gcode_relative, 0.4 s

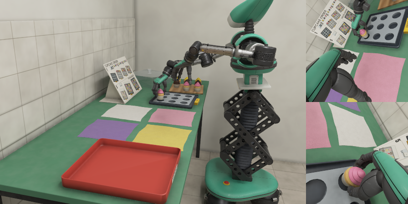R 585 91 65, 0 0 -100, 73 69 0, 43, tips 15 16 124, 24 75 126, 7 74 125, -10 42 59, -22 41 54. L 396 371 233, -1 1 -100, -70 72 1, 96, tips 15 12 123, 21 -106 124, 4 -106 125, -13 -107 122, -28 -104 102. Base. Camera 241 1885 585, 20 -93 -30, -98 -22 2

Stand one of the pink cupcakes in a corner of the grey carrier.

T1 G91 G1 X-1.7 Y-2.6 Z-11.2 A0.0 B0.0 C0.0 S28.3
